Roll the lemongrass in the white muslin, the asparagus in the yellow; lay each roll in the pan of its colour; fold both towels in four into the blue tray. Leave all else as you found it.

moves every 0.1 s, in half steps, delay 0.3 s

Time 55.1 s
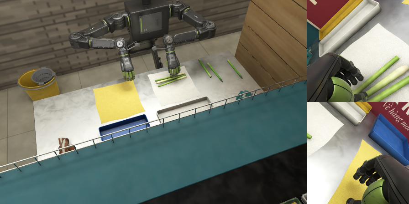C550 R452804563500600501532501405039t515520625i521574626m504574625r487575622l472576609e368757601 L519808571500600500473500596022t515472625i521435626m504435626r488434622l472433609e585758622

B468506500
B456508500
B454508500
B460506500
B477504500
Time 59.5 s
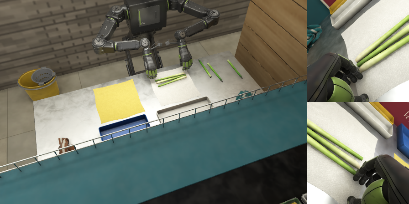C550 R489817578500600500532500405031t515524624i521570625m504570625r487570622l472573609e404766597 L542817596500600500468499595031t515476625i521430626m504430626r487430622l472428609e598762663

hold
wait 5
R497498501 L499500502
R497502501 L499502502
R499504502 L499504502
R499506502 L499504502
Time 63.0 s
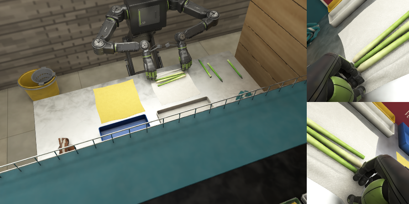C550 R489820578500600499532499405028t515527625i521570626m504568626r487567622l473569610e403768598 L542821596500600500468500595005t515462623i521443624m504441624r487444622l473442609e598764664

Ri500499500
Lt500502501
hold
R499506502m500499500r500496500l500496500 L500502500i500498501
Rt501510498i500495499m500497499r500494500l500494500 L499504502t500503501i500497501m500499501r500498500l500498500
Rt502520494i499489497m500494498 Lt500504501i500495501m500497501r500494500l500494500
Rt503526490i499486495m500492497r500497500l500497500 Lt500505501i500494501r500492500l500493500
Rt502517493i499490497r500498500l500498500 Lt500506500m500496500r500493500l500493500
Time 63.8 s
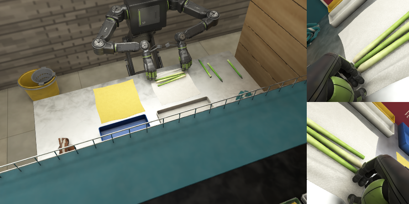C550 R489820578500600499532499405023t515528624i521566625m504566625r487564622l473567610e403768598 L542821596500600500468500595009t515465624i521443625m504440625r487445622l472443609e598764664

R499502502t500504499i500497499m500498500r500498500l500497500 L501504503t500506500i500495500
R498504504t500498502i500498500m500500501r500497500
Rt500495503i500500501l500498500 Lt500503501i501495501m500498501
Rt500494503m500501501r500497500l500498500 Lt500503501
R499506502t500494503i500501502m500501502l500498500 L499506502t500498500i500499500m500499500r500504500l500504500
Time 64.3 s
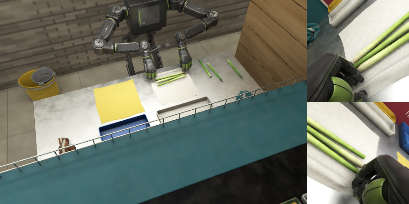C550 R489821578500600499532499405000t516547619i520556623m504558623r487559622l473561610e403768598 L542821596500600500468500595017t515469624i521438625m504437625r487436622l472434609e598764664

Rt499494502i501502501l500498500 L499506502t501492498i500503499m500502499l500505500
Rr500498500l500498500 Lt501488497i500505499m500503499
R498506504t500496502 Lt501487496i500506498m500503499
Rt500495502i500503501r500501500l500501500 Lt502483494i499508498m500505499r500501500
Rt499494502i500504501m500502501r500502500l500502500 Lt502483493i499509497m500505499r500502500l501501500
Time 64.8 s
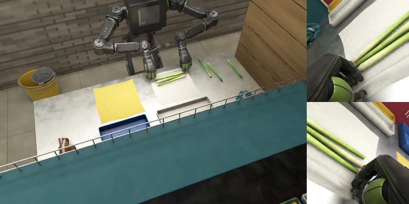C550 R489821578501600499532499405001t516541622i521556624m504557624r487556622l472558610e403768598 L542821596500600500468500595013t515466623i521438624m504437624r487440622l472438609e598764664

R498506504t500499501i500501501m500500501r500499500l500499500 Lm500504499
R498504504t500504499i500498500m500499500 L501504503t502485493i500510497m500504499r500502500l500502500
Rt501506498i500497499m500498500 Lr500502500l500502500
Rt500503499l500499500 Lt502486494r500502500l500502500
R499506502t500499500i500500501 L499506502t501488495r500502500l500502500
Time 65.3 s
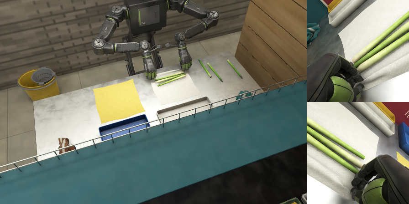C550 R489821578501600499532499405001t516541622i521557624m504557624r487555622l472557610e403768598 L542821596500600500468500595000t516455621i520442623m504443623r487442622l473440609e598764664

Rt500496502i500501501m500501501 Lt501490496i499508498m500502500
Rt499496502i500502501m500502501r500499500 Lt500493497i499507498m500501500
Rt500498501i500501501m500501501l500499500 L499504502t501490496i499508498m500502500r500501500l500501500
Rt500503499i500498500m500499500r500499500 Lt502484493i500511496m500504499
Rt501509496i500495498m500497499 L501506503t502482492i500512496
R498506504t502518492i499491496m500495498r500499500l500499500 Lr500501500l500501500
R498504504t503520491i499490496m500495498 L498504504t502481491i499513495m501504498
Ri499489496 Lr500502500l500501500
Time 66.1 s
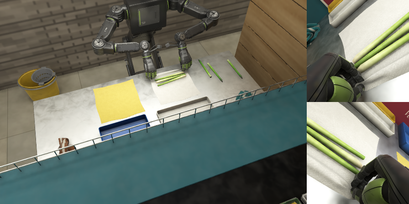C550 R489821578501600499532499405000t516543622i521554624m504555624r487553622l472555610e403768598 L542821596500600499468500595000t516456621i521443624m504445624r487445622l472443609e598764664

R496506503t503517492r500499500l500499500 Ll500501500
Ri500488495m500496499
Rr500499500
Rt504517492i499487495r500499500l501499500 Li498514495
Rm501496498
Rm501496498r500499500
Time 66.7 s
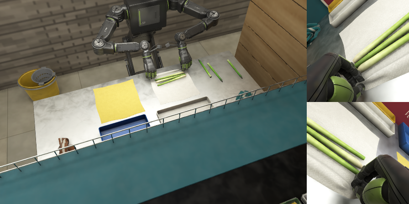C550 R489821578501600499532499405000t515548621i521554624m504552624r487551622l472553610e403768598 L542821596500600499468500595000t517456622i522442624m505446623r487447622l472445609e598764664

R500498500500500500500t504518491m501495498l500499500 L500498500500500500500t502481491
Rm500495498r500499500
Ri499486494
Lt502480491m500504499
R498500504l500499500 Ll500501500
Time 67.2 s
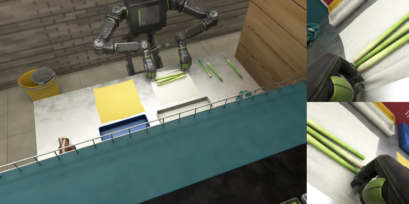C550 R489821578501600499532499405000t515548621i521555625m505552624r487550622l473552610e403768598 L542821596500600499468500595000t516456622i520442625m505446623r488448622l472445609e598764664

Rt503517491 Li500515494m500505498
R499498502 Lt502480490i500516494r500501500
R498494504t503516492
R500488504t503513494i498488495m501496498 Lm500505498l501501500
R500484504497500501500t503516492i498487495
R500488504t503512494i498489495m500497498r500501500l500502500
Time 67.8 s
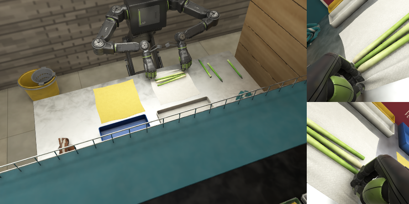C550 R489821578501600499532499405000t515549621i522555625m504551624r487550622l472551610e403768598 L542821596500600499468500595000t517455622i522442625m504446624r487448622l472446609e598764664

R500492504t501501499i499494498m500501500r500504500l500505500 Lt501479490i498516494r500501500
R499496506498500499500t500487503i500504500m500509501r500511500l500508500
R497496505496500498500i501503501m500506502r500507500l500505500 Lm501504498
Rt500483502i501510501m500511501r500511500l500507500 Ll500501500
R498498504498500499500t500494501i500503500m500502500r500503500 Li498517493
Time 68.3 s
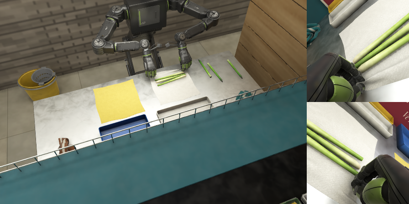C550 R489818578500600498532498405000t515547621i520555625m504552624r487551622l472553610e403767597 L542820596500600499468500595000t517455622i522442625m504448624r488449622l473447609e598764664

R500500504t500491501i500508500m500508500r500509500l501509500
R499500506497500501500t500498501i500501500m500502500r500502500l500505500
Rt500492500i500508500m500508500r500508500l500508500
R498498504498500499500t500499500i500500499m500501500r501500500l500502500 L501500503
R498498504t500494500i500506500m500506500r500506500l500507500
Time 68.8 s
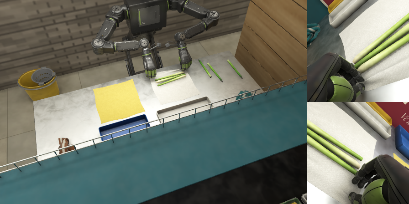C550 R488818579501600496532496405017t515531624i521563626m504563625r487564622l473564610e402768598 L542820596500600499468500595000t516455622i521442626m504447624r488449622l473448609e598764664

R498498504498500499500r500504500
hold
hold
hold
hold
